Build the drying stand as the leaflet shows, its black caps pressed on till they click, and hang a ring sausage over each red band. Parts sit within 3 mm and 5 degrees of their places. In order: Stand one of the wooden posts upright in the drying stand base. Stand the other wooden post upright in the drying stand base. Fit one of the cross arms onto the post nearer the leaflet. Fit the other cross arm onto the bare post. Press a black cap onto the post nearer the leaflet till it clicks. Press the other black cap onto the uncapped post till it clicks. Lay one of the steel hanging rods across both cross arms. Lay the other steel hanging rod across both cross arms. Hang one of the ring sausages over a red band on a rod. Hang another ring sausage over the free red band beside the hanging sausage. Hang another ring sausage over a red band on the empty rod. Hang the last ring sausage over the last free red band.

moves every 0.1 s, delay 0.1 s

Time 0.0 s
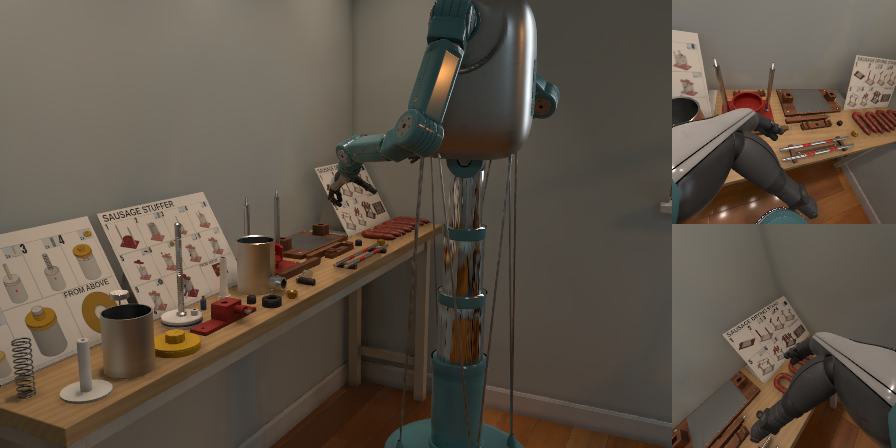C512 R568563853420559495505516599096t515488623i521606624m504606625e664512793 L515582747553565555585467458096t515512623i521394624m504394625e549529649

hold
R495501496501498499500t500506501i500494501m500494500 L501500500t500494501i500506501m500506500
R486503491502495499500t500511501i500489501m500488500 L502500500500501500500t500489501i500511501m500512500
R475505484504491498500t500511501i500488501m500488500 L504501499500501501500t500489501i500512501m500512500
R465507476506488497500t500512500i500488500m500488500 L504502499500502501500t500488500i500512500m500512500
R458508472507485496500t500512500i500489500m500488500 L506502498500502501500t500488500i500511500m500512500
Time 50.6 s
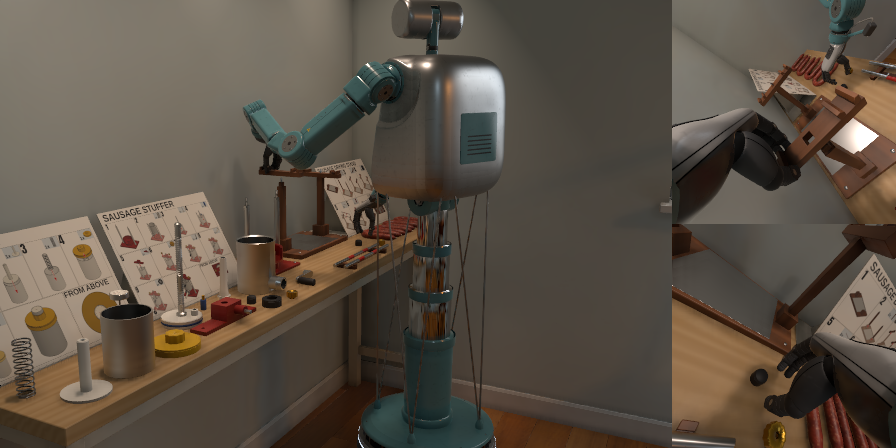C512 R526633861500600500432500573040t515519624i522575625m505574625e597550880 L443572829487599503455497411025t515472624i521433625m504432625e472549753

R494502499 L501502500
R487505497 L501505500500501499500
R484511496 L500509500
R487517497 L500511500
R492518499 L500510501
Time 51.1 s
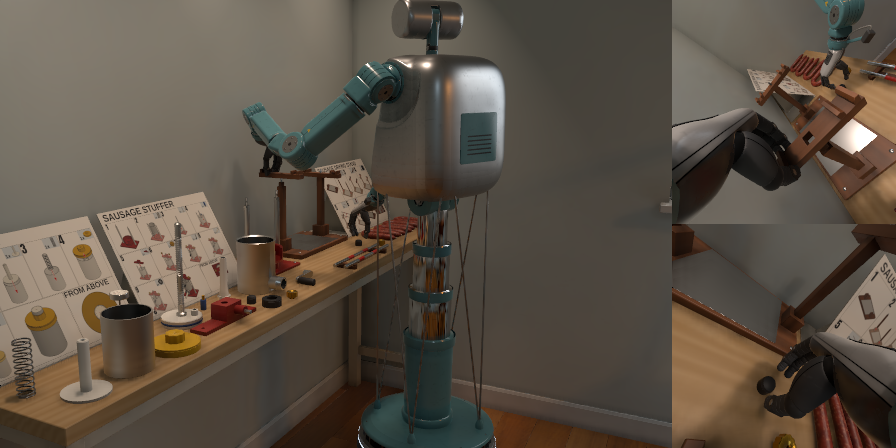C512 R521637860500600500432500573040t515519624i522575625m505574625e592553875 L443575829488599503454497411025t515472624i521433625m504432625e473549753

R497515500 L501508501
R500508500 L501507500
L500506500
hold
L500501500
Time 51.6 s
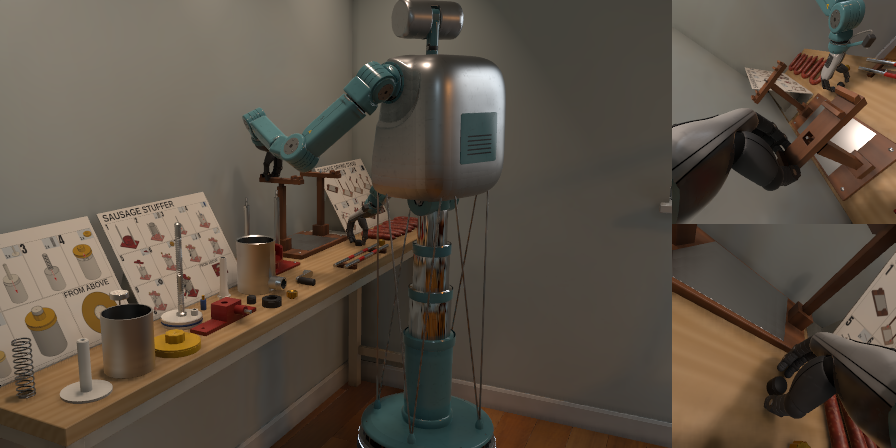C512 R520641860500600500432500573040t515519624i522575625m505574625e591554873 L443579829488599503454497411025t515472624i521433625m504432625e473550753

hold
hold
L500503500
L500506500
L500507500t503479493m501508497
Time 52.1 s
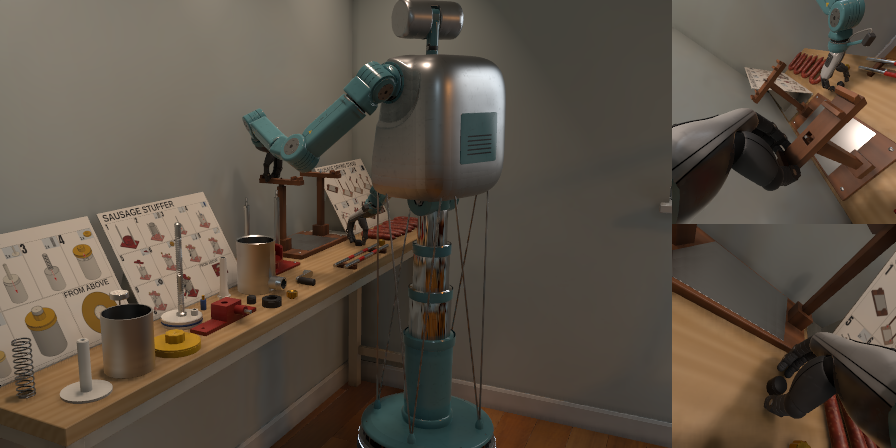C512 R520641860500600500432500573040t515519624i522575625m505574625e591554873 L443580829488599503454497411025t515472624i521433625m504432625e474551753

L500505500
L500503500
hold
hold
Rt501504500i499497500m500497500 Lt501484496i499512497m500506498
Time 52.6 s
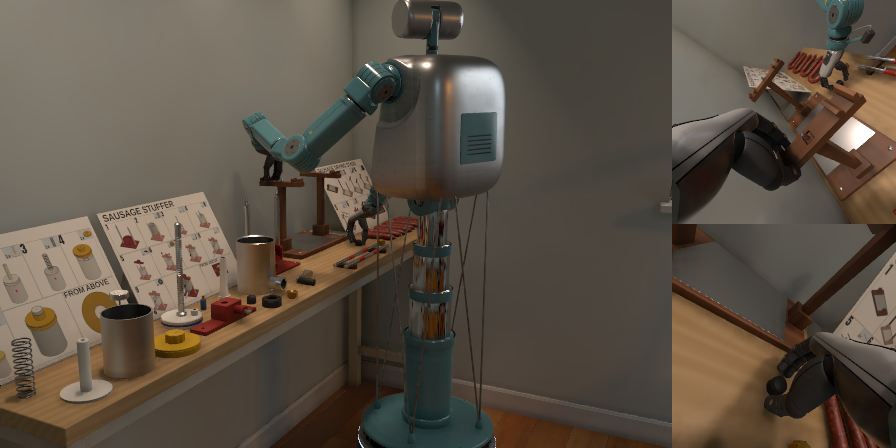C512 R520641860500600500432500573040t515519624i522575625m505574625e591554873 L443581829488599503454497411025t516472624i521433625m505433625e474551753

Rt501510500i499491500m500491500 Lt500495499i500504499m500502499
Rt500513500i500488500m500488500 Lt500501500i500499500m500499500
Rt500506500i500493500m500495500 Lt500501500
Rt500507499i500495499m500498499 Lt500501500i500498500m500498500
Rt501515495i499491497m500496498 Lt500502500i500498500m500498500
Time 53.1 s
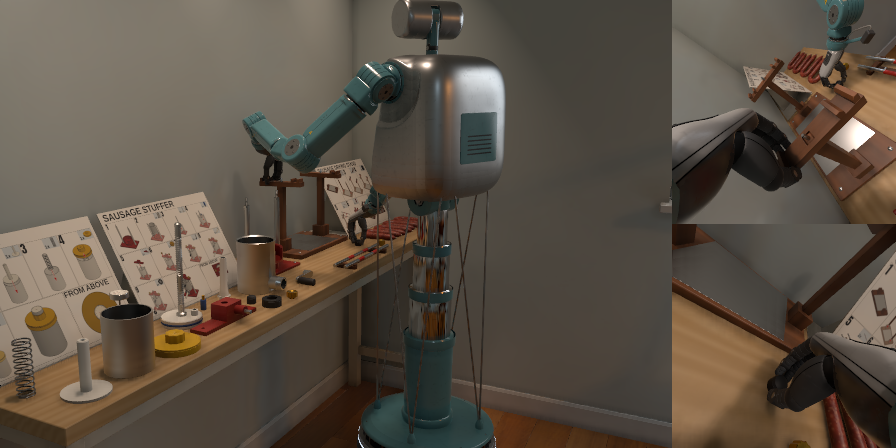C512 R520641860500600500432500573021t515529625i521565626m505565626e591554873 L443581829488599503454497411029t515474624i521431625m505431625e474551753

Rt502523492i499486495m500493497 Lt500505500i500495500m500495500
Rt503522492i499485495m500493497 Lt500506500i500495500
Rt503522492i499484494m500491497 Li500497500
hold
L500498500
